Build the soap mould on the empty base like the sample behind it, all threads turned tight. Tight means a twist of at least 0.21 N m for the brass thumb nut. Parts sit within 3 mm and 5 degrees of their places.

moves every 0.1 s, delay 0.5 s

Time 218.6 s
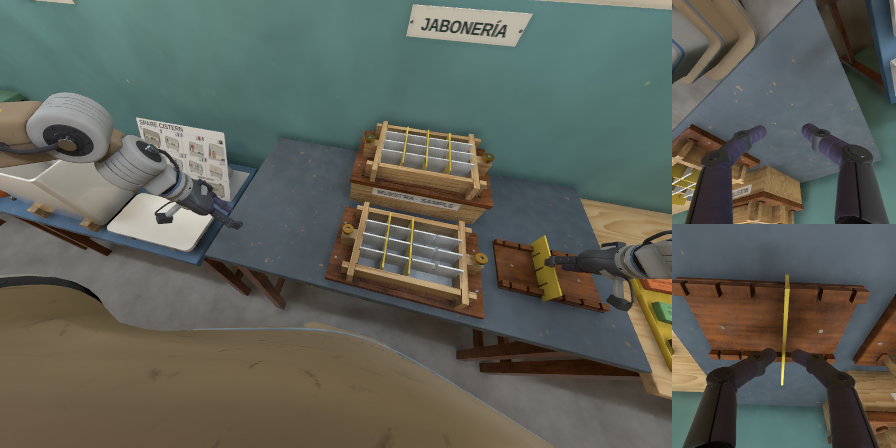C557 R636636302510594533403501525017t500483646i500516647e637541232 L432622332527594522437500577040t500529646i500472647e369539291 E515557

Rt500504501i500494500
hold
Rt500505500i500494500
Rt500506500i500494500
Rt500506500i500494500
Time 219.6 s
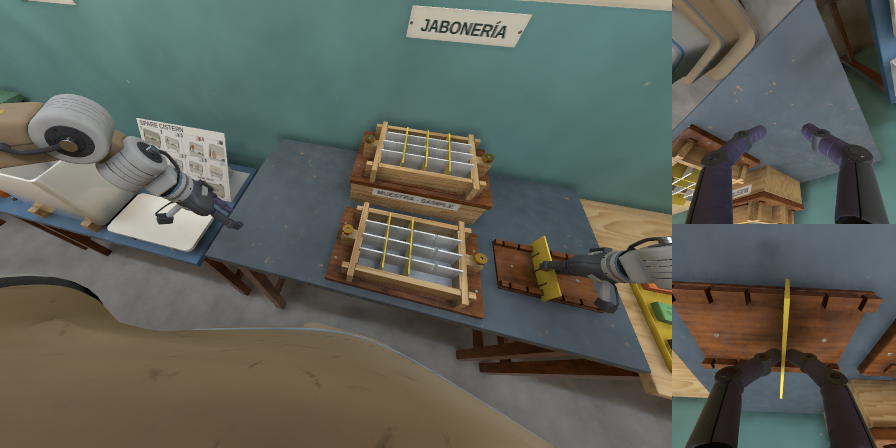C557 R637640302510594533403501526002t500490647i500508648e637543233 L432623332527594522437500577040t500529646i500472647e369539291 E515557

R499497498i500463473
R499493498
R500488499
R500483500
R500480499
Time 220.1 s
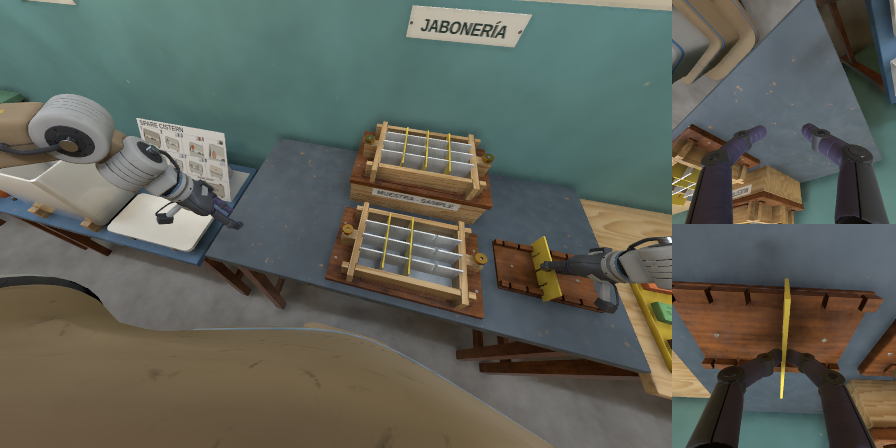C557 R637640302510594533403501526000t500493645i500506646e637543233 L432623332527594522437500577040t500529646i500472647e369539291 E515557

R500481499
R499485499
R499491499
hold
hold
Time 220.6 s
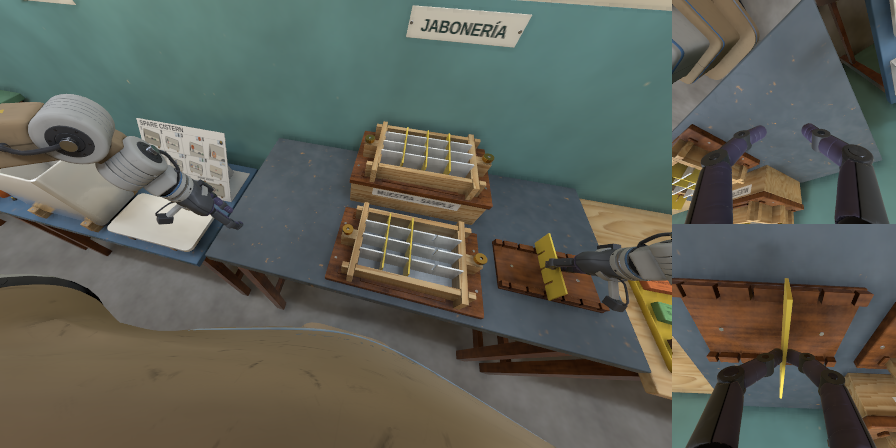C557 R637634302510594534403501526000t500493645i500506646e637541231 L432623332527594522437500577040t500529646i500472647e369539291 E515557

hold
R492496500
R482492501
R471489503499500501500
R462486503
R454483504499499501500e493490521
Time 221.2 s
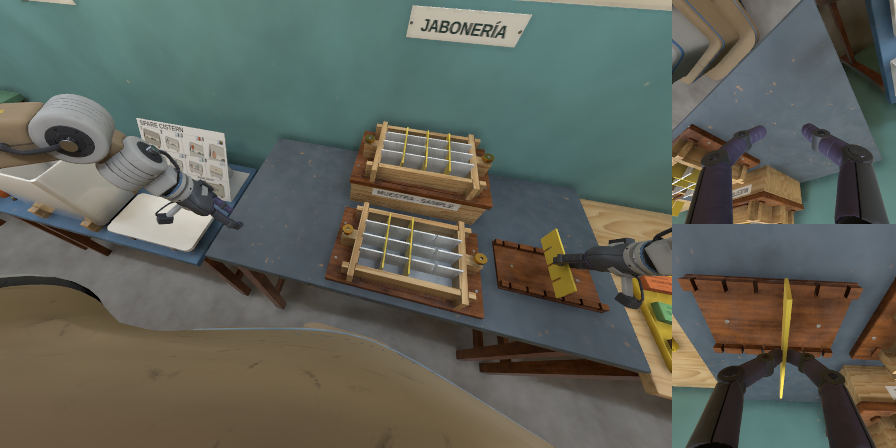C557 R636630302510594533403501526000t500493645i500506646e637539230 L432623332527594522437500577040t500529646i500472647e369539291 E515557

R449482505e490488528
R448483505499500501500e487488532
R448484505499500502500e484488534
R448484505e479488538
R448485505499499501500e475487539
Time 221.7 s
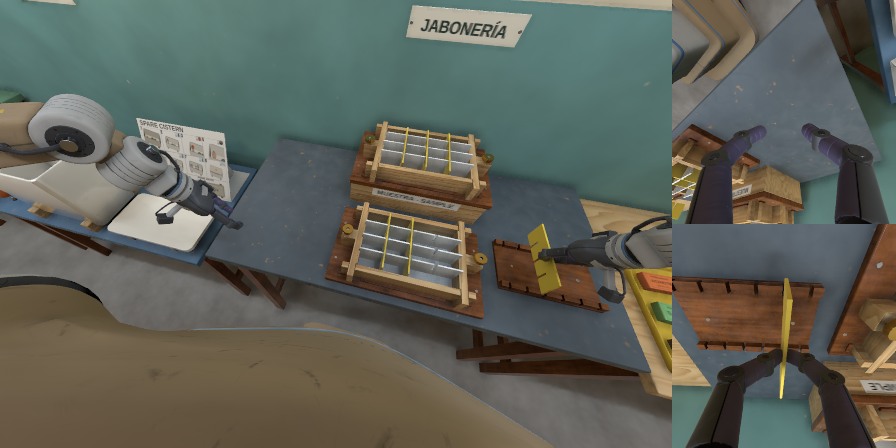C557 R620625304508594533403500525000t500493645i500506646e636537236 L432623332527594522437500577040t500529646i500472647e369539291 E515557

R446488505499499502500e471488539
R447490504e467491538
R447490504499500502500e464492536
R450494504e462489532
R463504503500499501500e467492524
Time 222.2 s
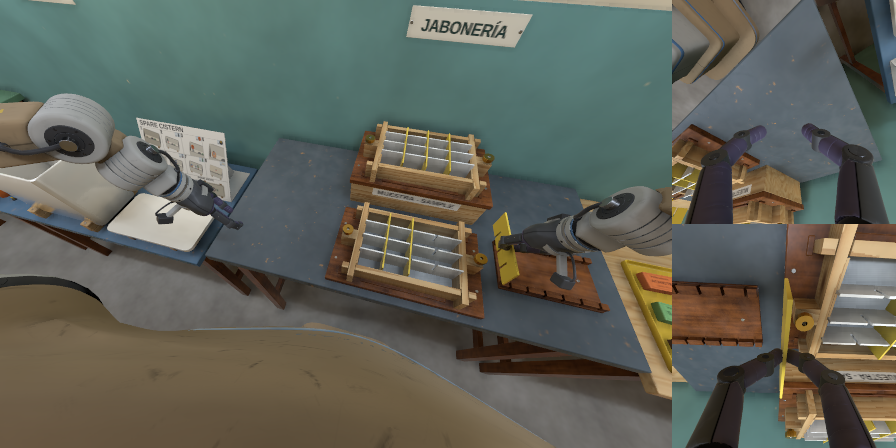C557 R592616307507595532403498524000t500493645i500506646e626530255 L432623332527594522437500577040t500529646i500472647e369539291 E515557

R477513501500499501500e478502516
R491514500e491508508
R498511499
R501505499
R501501498
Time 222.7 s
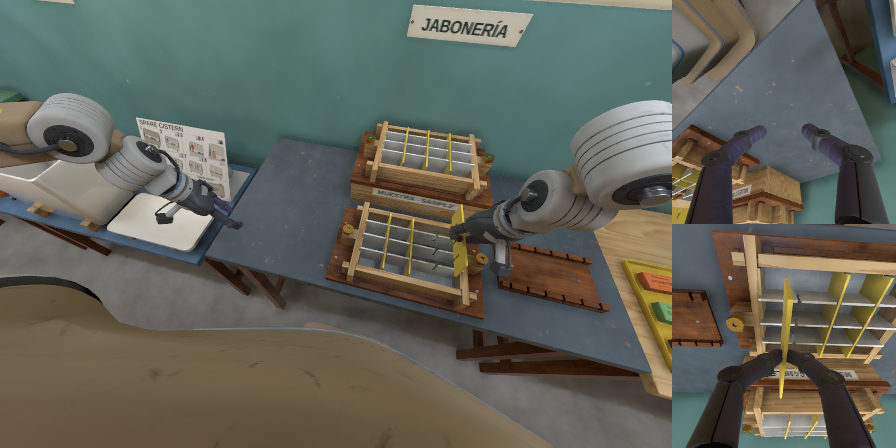C557 R566614310504595531403497524000t500493645i500506646e608524273 L432623332527594522437500577040t500529646i500472647e370539291 E515557

hold
hold
hold
hold
R502499498
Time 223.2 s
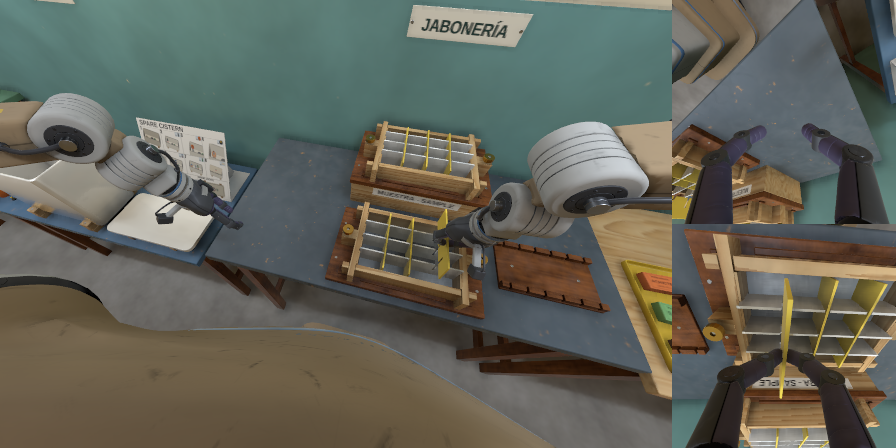C557 R563619310504595531403496524000t500493645i500506646e605527275 L432623332527594522437500577040t500529646i500472647e369539291 E515557

hold
hold
hold
hold
hold
hold
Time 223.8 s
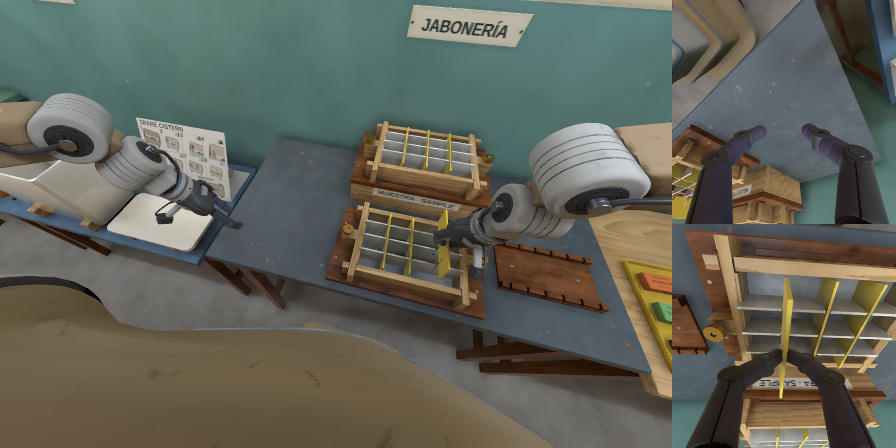C557 R563619310503595531403496523000t500493645i500506646e605527275 L432623332527594522437500577040t500529646i500472647e370539291 E515557

R501502499500500501500
R501505500
R501507500501500501500
R501508499
R501509498
R500509499
R500506500
R501504501
R501504500501500500500
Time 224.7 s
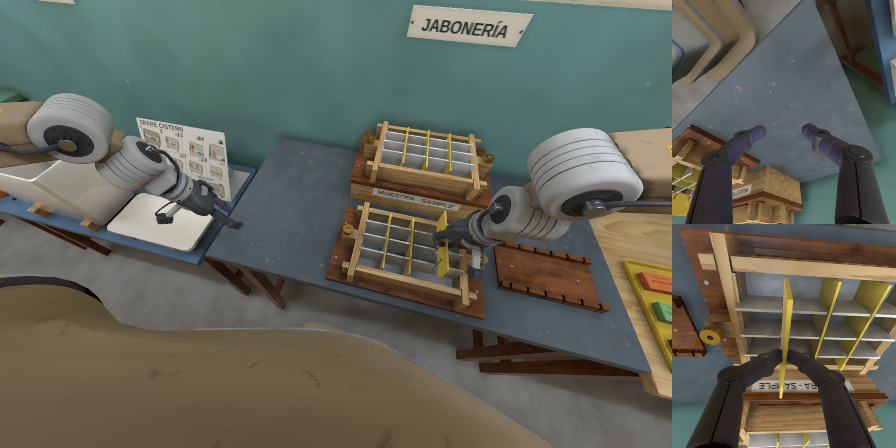C557 R563622310502595531403495523000t500493645i500506646e606530275 L432623332527594522437500577040t500529646i500472647e370539291 E515557

R501505498502500500500
R501505497503500499500
R500504496503500499500
R499504496503500499500
R500505497503500500500
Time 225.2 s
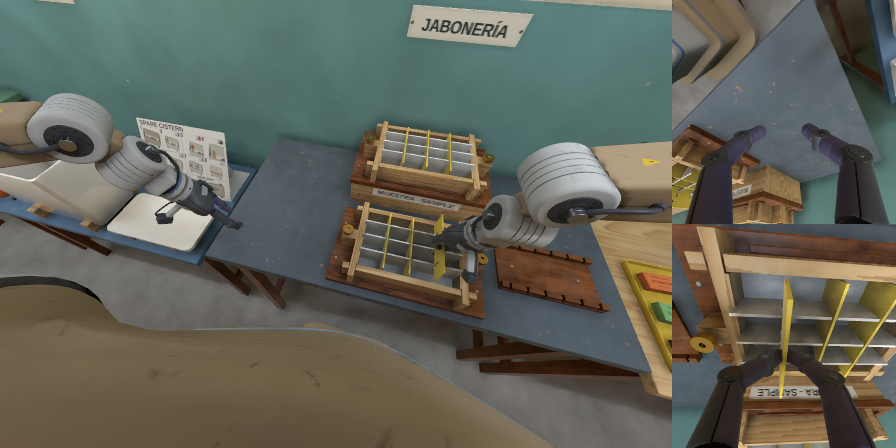C557 R563626311502595531403495523000t500493645i500506646e606533275 L432623332527594522437500577040t500529646i500472647e370539291 E515557

R501507498
R501507498
R501504498t500524486i500462472
hold
hold
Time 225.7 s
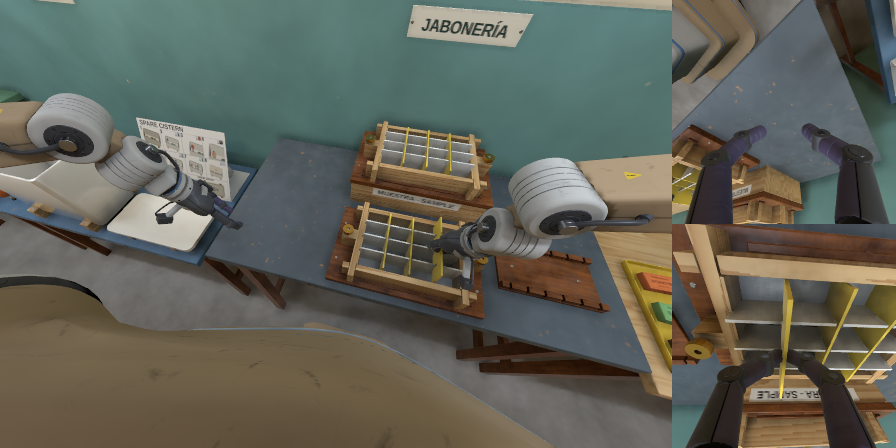C557 R563629310504593536403495523000t500493645i500506646e606536276 L432623332527594522437500577040t500529646i500472647e370539291 E515557

hold
R501504499
R500509499
R500510498
R500508498
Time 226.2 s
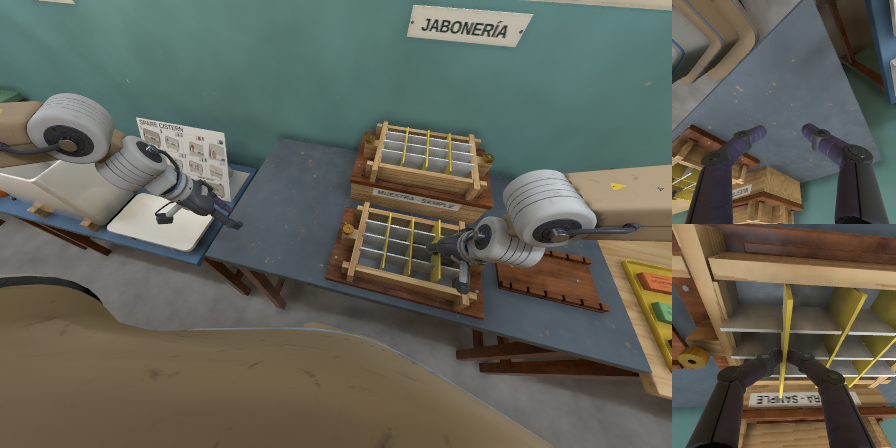C557 R563632310503593537403494523000t500493645i500506646e606538276 L432623332527594522437500577040t500529646i500472647e370539291 E515557

R501504499
hold
hold
hold
Rt500513494i500479489 L509495499499497501500
Rt500499500i500499500 L519492498498494501500
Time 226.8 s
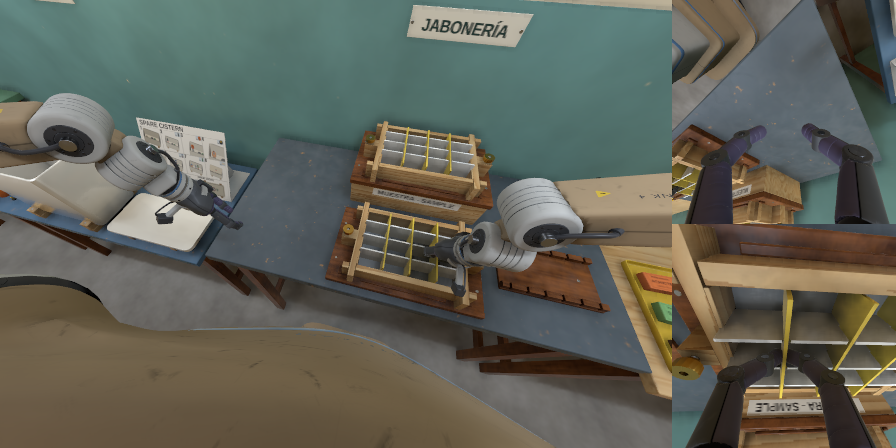C557 R563637310503593537403494523000t500493645i500506646e606542276 L432623332527594522437500577040t500529646i500472647e370539291 E515557

Rt500498500i500502500 L531488498496490502500
R501498499t500496500i500504500 L542485498495487503500
R501492499t500493500i500508500 L550487497494485503500
R501483498499500500500t500493500i500508499 L556490497493483503500
R508474497497497499500t500496500i500505500e506478496 L557496496493482504500
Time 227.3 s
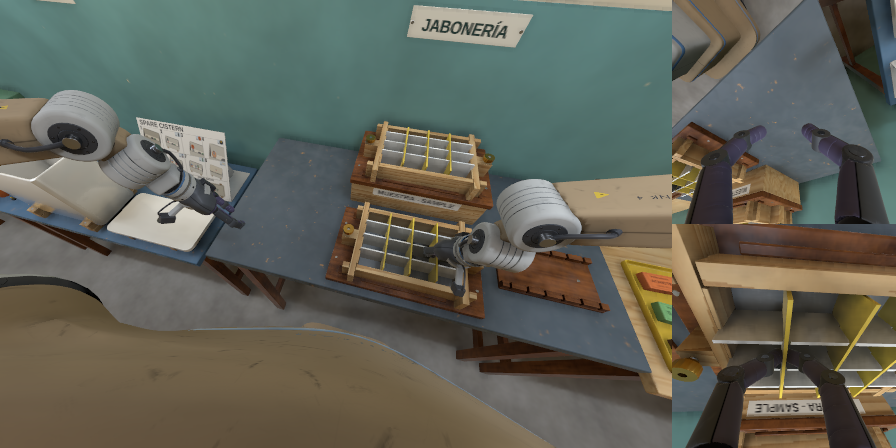C557 R563637310503593537403494523000t500492646i500507647e606542276 L436621332525594521433501575040t500529646i500472647e373538295 E515557

R517470497493494499500t500495500i500506500e515473488 L556502496493482504500e576488530
R527473496489492499500t500488500i500512500e521475482 L557507496493482503500e574495521
R533481496487490499500i500511500e521482481 L557510497493482503500e571503512
R534490496486489500500e516490485 L555512496493483503500e568504504
R534498496485488500500e510496490 L555513496494483503500e569504498
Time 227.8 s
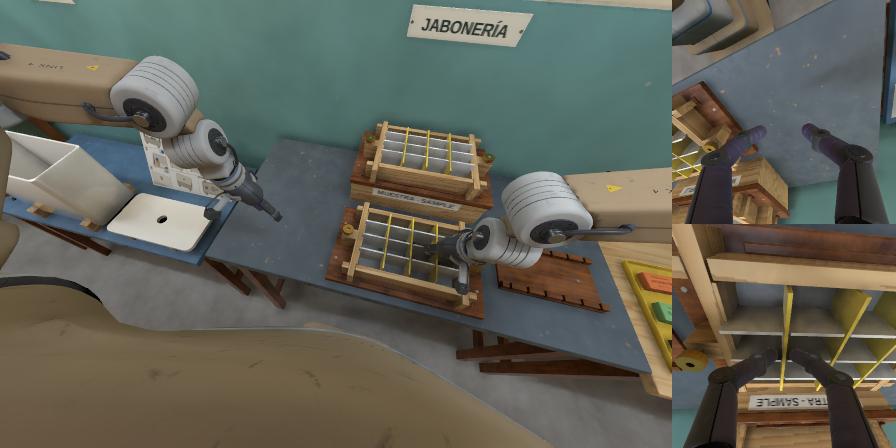C557 R564631310503594535402495522016t500483646i500516646e607537275 L461617331514598516415504553040t500529646i500472647e402532318 E515557

R530506497487490499500 L548511497495485502500e558508493
R525510497490492499500 L541510498496487502500
R517508497493494499500 L530508498497490501500
R510505498495496499500 L519504498498494500500
R503502498 L508501499
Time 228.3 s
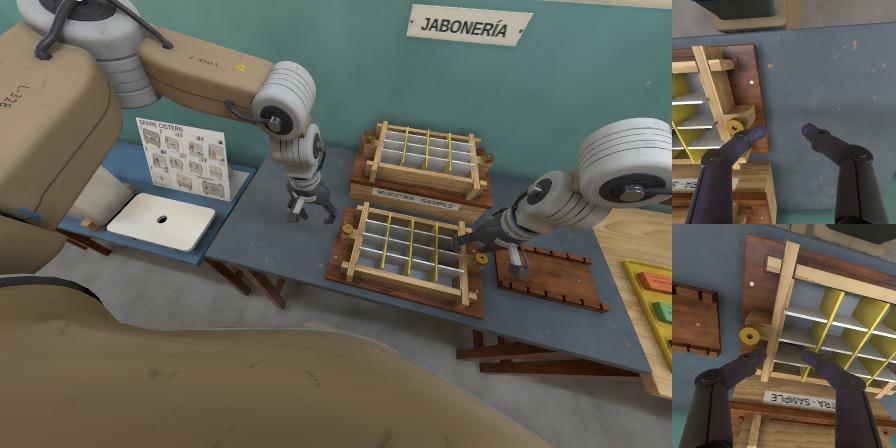C557 R580623307499599513400499503039t500472646i500527646e615528266 L491623329503600505402502521040t500529646i500472647e440531323 E515557

L501500499500499499500
hold
hold
hold
hold
